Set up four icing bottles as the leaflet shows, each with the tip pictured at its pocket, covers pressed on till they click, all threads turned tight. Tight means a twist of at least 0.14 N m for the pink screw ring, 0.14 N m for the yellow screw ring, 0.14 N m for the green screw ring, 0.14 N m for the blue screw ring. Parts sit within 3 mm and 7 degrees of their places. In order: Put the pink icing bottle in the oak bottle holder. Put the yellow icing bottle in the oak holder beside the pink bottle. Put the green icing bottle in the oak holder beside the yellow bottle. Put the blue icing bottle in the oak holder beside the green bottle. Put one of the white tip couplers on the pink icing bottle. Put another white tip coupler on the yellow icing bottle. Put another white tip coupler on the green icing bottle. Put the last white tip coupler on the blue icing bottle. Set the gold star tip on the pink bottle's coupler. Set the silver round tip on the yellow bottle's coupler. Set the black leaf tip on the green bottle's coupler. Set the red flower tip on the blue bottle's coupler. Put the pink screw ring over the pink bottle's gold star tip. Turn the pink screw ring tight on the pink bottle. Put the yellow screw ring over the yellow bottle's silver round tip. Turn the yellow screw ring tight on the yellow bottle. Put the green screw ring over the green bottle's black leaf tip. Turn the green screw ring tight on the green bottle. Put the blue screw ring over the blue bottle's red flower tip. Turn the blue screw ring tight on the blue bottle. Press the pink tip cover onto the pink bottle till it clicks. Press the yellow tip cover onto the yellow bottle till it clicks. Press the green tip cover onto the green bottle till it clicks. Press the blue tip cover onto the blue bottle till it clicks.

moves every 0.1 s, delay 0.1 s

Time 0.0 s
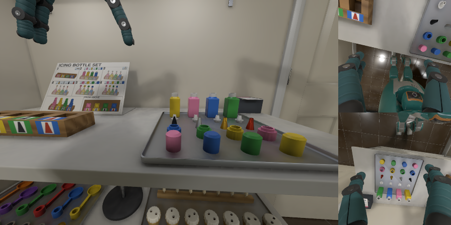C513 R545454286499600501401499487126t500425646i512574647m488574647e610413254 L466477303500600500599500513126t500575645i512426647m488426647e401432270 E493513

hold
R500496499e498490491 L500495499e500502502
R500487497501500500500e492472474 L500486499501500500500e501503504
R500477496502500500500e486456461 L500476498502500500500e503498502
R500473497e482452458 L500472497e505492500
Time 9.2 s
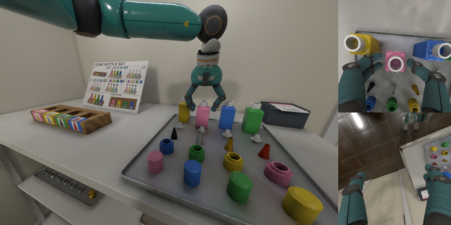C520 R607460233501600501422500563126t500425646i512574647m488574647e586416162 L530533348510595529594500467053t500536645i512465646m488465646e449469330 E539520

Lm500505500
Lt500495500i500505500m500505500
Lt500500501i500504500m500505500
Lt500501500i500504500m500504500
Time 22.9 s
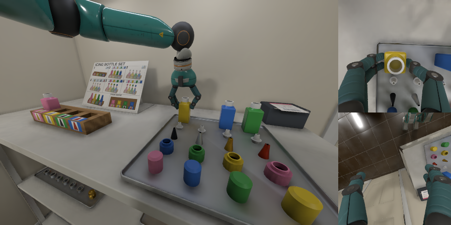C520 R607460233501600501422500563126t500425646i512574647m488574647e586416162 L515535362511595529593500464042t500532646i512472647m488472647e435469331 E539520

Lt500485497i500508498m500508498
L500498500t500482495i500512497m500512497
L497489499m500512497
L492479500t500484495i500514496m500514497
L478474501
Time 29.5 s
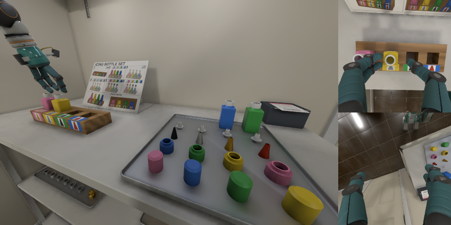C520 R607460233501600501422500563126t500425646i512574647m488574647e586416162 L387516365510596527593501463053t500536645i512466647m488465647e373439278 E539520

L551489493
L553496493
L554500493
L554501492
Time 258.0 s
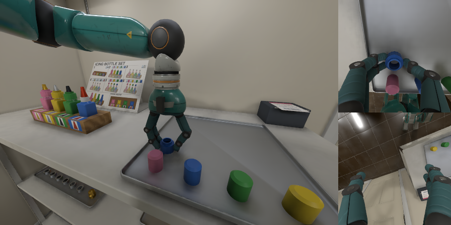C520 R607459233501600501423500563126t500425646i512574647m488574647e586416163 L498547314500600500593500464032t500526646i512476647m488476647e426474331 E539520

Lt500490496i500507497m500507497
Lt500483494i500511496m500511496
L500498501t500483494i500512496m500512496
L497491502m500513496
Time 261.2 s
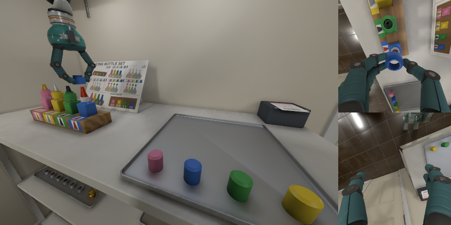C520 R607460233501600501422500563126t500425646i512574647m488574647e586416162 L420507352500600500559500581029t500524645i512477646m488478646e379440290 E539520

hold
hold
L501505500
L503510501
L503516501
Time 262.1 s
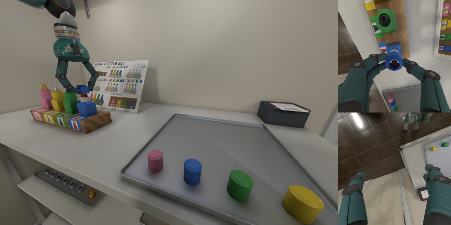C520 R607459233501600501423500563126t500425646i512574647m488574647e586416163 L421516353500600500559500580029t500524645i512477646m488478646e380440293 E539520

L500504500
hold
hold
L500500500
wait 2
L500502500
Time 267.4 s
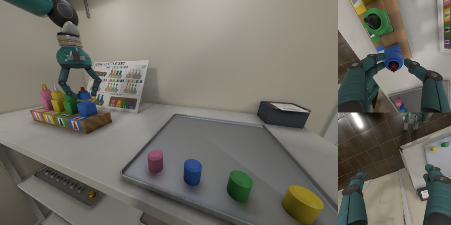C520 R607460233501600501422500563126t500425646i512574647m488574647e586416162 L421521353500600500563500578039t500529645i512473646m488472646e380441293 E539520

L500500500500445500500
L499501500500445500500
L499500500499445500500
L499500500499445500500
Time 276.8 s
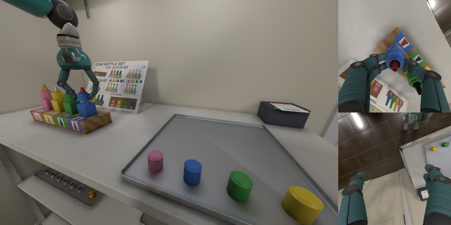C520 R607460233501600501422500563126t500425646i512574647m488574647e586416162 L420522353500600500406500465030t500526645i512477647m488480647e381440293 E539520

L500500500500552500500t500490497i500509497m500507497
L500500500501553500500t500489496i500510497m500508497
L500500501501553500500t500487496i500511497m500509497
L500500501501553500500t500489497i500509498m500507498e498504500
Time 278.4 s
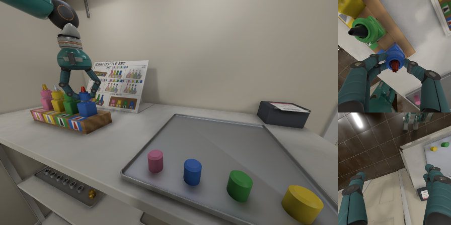C520 R607460233501600501422500563126t500425646i512574647m488574647e586416162 L421522353500600500594500535029t500525645i512478646m488481646e380442293 E539520

L500501500500553500500
L500500500500553500500m500510497
L501500500501553500500
L500501500501553500500
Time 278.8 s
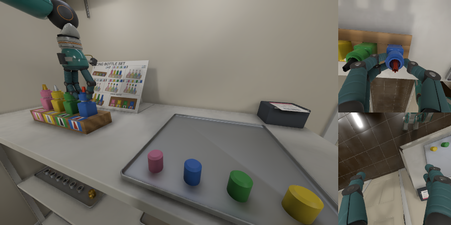C520 R607460233501600501422500563126t500425646i512574647m488574647e586416162 L420522352500600499591500458028t500525645i512478646m488481646e380442293 E539520

L500501500500553500500
L500501500500553500500e498504500
L500500500500553500500
L500500500500551500500
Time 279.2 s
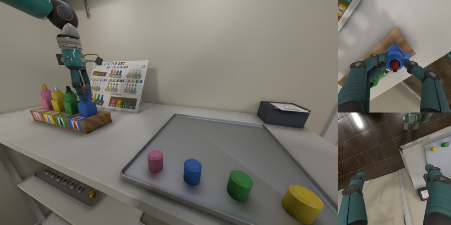C520 R607460233501600501422500563126t500425646i512574647m488574647e586416162 L420522352500600500533500406028t500525645i512478646m488481646e380443293 E539520

L500501500500543500500
L500500500501533500500
L500500500500519500500t500490497i500509497m500506498
L500500500500507500500
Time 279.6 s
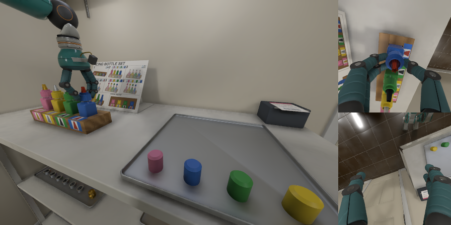C520 R607460233501600501422500563126t500425646i512574647m488574647e586416162 L420522352500600500470500405028t500525645i512478646m488481646e379443293 E539520

hold
hold
Lt500495499i500505499m500503499
L500500500500499500500t500501500i500501500m500501500
L500500500500497500500t500502500i500499500m500499500
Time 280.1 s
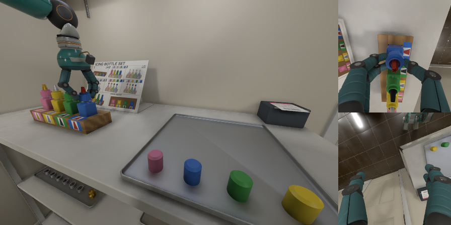C520 R607460233501600501422500563126t500425646i512574647m488574647e586416162 L420522352500600500464500407029t500525645i512477646m488480646e379443293 E539520

L500500500500494500500t500502500i500497500m500497500
L500500500500482500500t500502500i500496500m500496500
L501500500499469500500t500502500i500497500m500497500
L501500500499457499500
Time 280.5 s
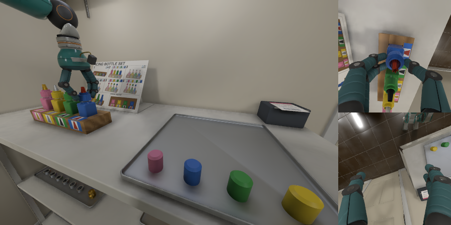C520 R607460233501600501422500563126t500425646i512574647m488574647e586416162 L420522352500600500477500403034t500528645i512475647m488478646e379443293 E539520

L501500500500449500500t500499500
L500500500500445500500
L500500500499445500500e499502500
L500500500499445500500
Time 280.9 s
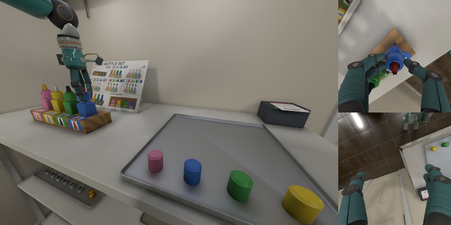C520 R607460233501600501422500563126t500425646i512574647m488574647e586416162 L421522352500600500548500412037t500529645i512473647m488476646e380442293 E539520

L501500500500445500500
L501500500500445500500
L501500500499445500500
L500500500499445500500
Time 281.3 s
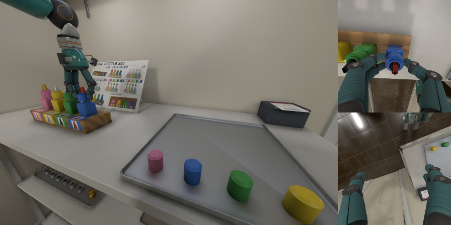C520 R607460233501600501422500563126t500425646i512574647m488574647e586416162 L421522352500600500597500476036t500528645i512473647m488476646e380442293 E539520

L500500501500445500500
L500500501500445500500e499501500
L500500500499444500500m500501500
L500500501499444500500
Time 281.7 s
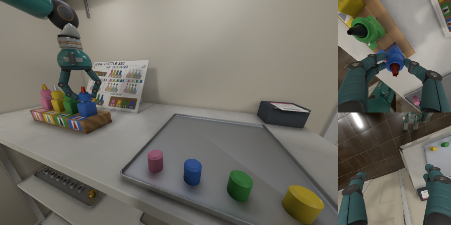C520 R607460233501600501422500563126t500425646i512574647m488574647e586416162 L421522353500600500584500555036t500528645i512473647m488476646e380442293 E539520

L500501500499445500500
L500500501500445500500
L499500500500445500500
L499500500500445500500
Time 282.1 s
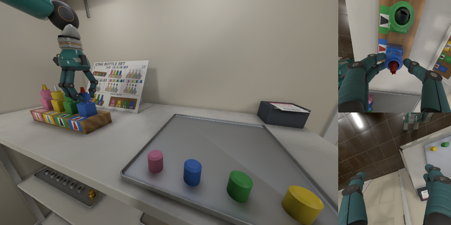C520 R607460233501600501422500563126t500425646i512574647m488574647e586416162 L421522353500600500515500599036t500528645i512473647m488476646e380442293 E539520

L500500500499445500500e499502500
L500500500499445500500
L500500501499445500500i500499500m500498500
L499500500499444500500t500501500m500497500
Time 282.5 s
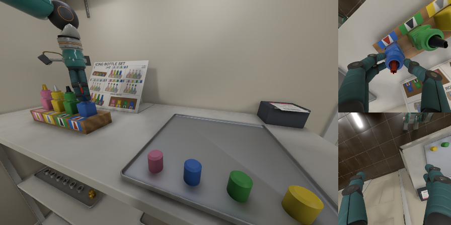C520 R607460233501600501422500563126t500425646i512574647m488574647e586416162 L420522353500600500438500578036t500528645i512473647m488476646e380442293 E539520

L500500499500444500500m500496500
L500499499500445500500
L499500500499447500500
L499500500499452500500
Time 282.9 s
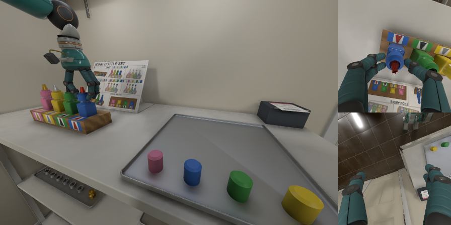C520 R607460233501600501422500563126t500425646i512574647m488574647e586416162 L420522353500600500400500507039t500529645i512472647m488473646e381440293 E539520

L500500500500461500500t500496500i500504500m500504500e499502500
L500500500500475500500i500505500
L500500500500488500500t500496500i500505500m500505500
L500500500500495500500t500501500i500505500m500505500
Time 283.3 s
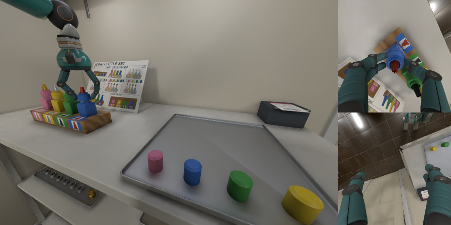C520 R607460233501600501422500563126t500425646i512574647m488574647e586416162 L420522353500600500413500451035t500527645i512475647m488475646e381441293 E539520

L501500500500498500500i500500499m500505500
Lm500504500
L500500499500502500500i500499500m500505500
L500500500500513500500t500495499i500504499m500503499
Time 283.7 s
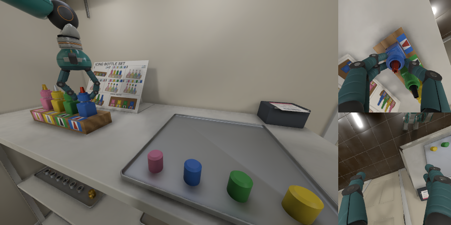C520 R607460233501600501422500563126t500425646i512574647m488574647e586416162 L420522353500600500415500447033t500528645i512476646m488479647e381441293 E539520

L500500500500526500500t500487496i500510498m500507497
L500500500500538500500t500488497m500506498
L500500500501547500500t500488497m500507498
L500500500501550500500t500487496i500511497m500509497
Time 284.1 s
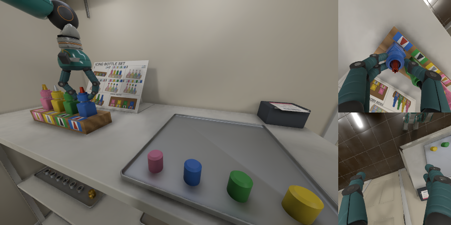C520 R607460233501600501422500563126t500425646i512574647m488574647e586416162 L420522353500600500402500480029t500526645i512478646m488481646e381441293 E539520

L500500500500551500500t500485495i500513496m500512496
L500500501500552500500
L500500501501552500500t500484495i500514496
L500500500501551500500t500482494i500516495m500514495
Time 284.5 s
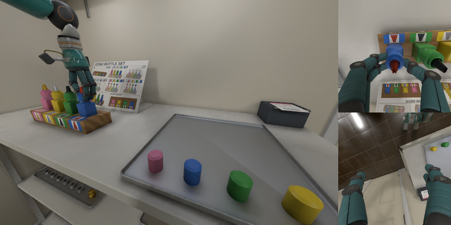C520 R607460233501600501422500563126t500425646i512574647m488574647e586416162 L420522353500600499416501554028t500525645i512478646m488481646e381441293 E539520

L500500500501551500500t500484495i500514496m500513496e498504500
L500500500501552500500t500485495m500512496
L500500500501552500500
L500500500501552501500
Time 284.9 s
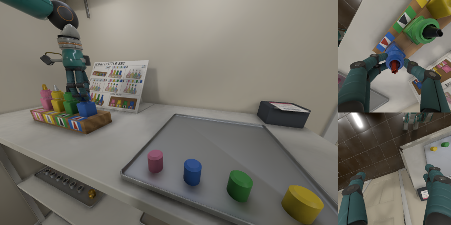C520 R607460233501600501422500563126t500425646i512574647m488574647e586416162 L421522353501600500477500597028t500525645i512478646m488481646e380442293 E539520

L501500501501551501500
L501501501501551500500
L500501501501552500500t500484495i500515496m500513496
L500501500501552500500t500481493i500516495m500515495
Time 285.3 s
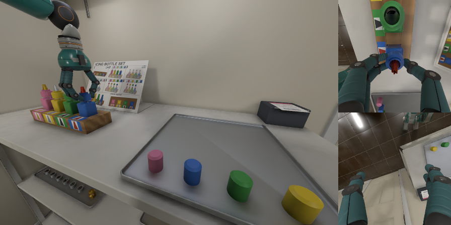C520 R607460233501600501422500563126t500425646i512574647m488574647e586416162 L421522353500600500551500586028t500525645i512478646m488481646e380442294 E539520

L501501500500551500500t500479492i500518494m500517494
L501501501500551500500t500478491i500519493
L501500501501552499500e498503499
L500500500501552499500
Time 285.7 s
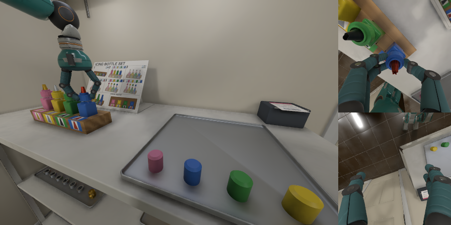C520 R607460233501600501422500563126t500425646i512574647m488574647e586416162 L421523352499600499597501526028t500524645i512478646m488481646e381442294 E539520

L500501500501552500500
L500501500501551500500
L501500500500551500500
L500501500500552500500t500481493i500517494m500516494
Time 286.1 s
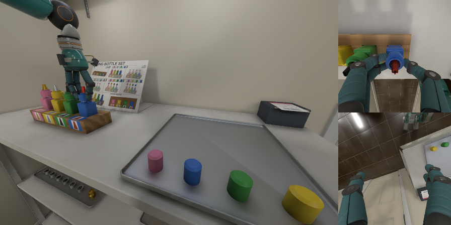C520 R607459233501600501423500563126t500425646i512574647m488574647e586416163 L421522353500600500587500450028t500524645i512478646m488481646e380442294 E539520

L500501500500551499500t500485495i500514496m500512496
L500500500500544499500t500483494i500515495m500514495
L501500500500537500500t500481493i500517494m500516494
L501500500500529500500t500478492i500519494m500517494
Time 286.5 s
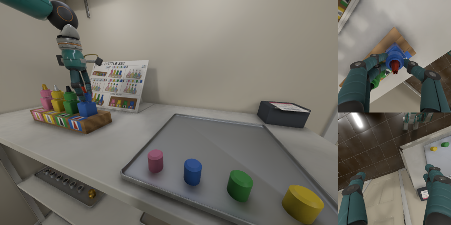C520 R607459233501600501423500563126t500425646i512574647m488574647e586416163 L421522353500600500532500405028t500525645i512478646m488481646e380442294 E539520

L501500500500522500500t500480493i500517494m500515495
L501500500500512500500t500478492i500519494m500517494
L501500500500505500500i500519493
Li500520493m500516494
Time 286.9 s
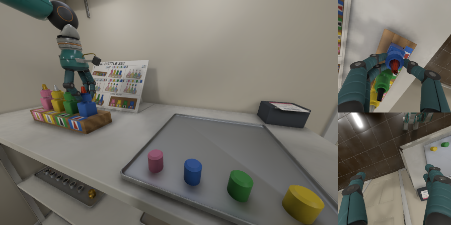C520 R607459233501600501423500563126t500425646i512574647m488574647e586416163 L421522353500600500501500400028t500525645i512478646m488482646e380442294 E539520

hold
L502500500500502500500
L502500500500510500500e498503500
L502500500500518499500
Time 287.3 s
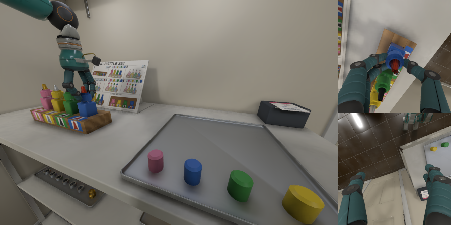C520 R607459233501600501423500563126t500425646i512574647m488574647e586416163 L420522353500600500499500400027t500525645i512478646m488482646e380442294 E539520

L502501500500514499500
Lm500511496
hold
hold
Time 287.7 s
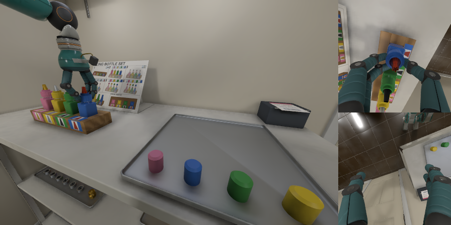C520 R607460233501600501422500563126t500425646i512574647m488574647e586416162 L420523353500600500482500402025t500524645i512478646m488485645e380443293 E539520

Lt500484494i500516495m500507497
Lt500494498i500506498m500503499
Lt500501500i500499500m500499500
Lt500502500i500498500m500498500
Lt500503500i500497500m500496500
Lt500504500i500496500m500495500
Lt500505500i500496500m500488501
Lm500486501
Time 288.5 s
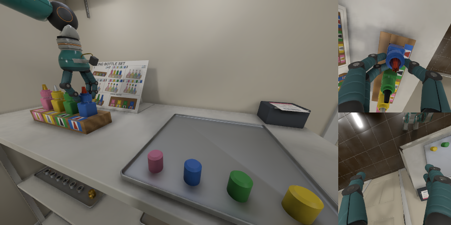C520 R607460233501600501422500563126t500425646i512574647m488574647e586416162 L420523353500600500482500402033t500528645i512474646m488482645e380443293 E539520

L500494500t500501500m500489501
L500484499m500496501
L503475498500498500500
L509470494500496500500
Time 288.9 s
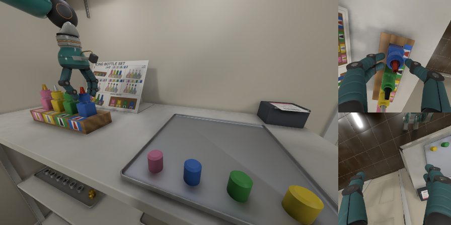C520 R607460233501600501422500563126t500425646i512574647m488574647e586416162 L420520352500600500482500402043t500531645i512471646m488470646e379443292 E539520

L518474490500492501500i500501500
L528485485500487501500t500495499i500505499m500504499
L535496481499483500500t500499500i500501500m500502500
L536502480499481500500t500494499i500505499m500506499
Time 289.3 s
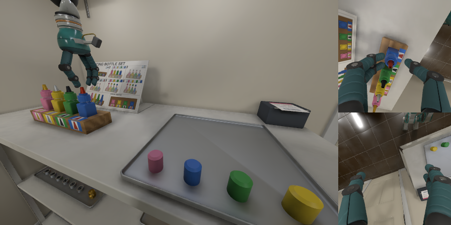C520 R607460233501600501422500563126t500425646i512574647m488574647e586416162 L428510348500600500494500400041t500530645i512472646m488471647e379442292 E539520

L536506480500481500500t500501501i500498501m500500501
L536509480500482500500
L537510480499482499500
L537511481499481499500m500499500
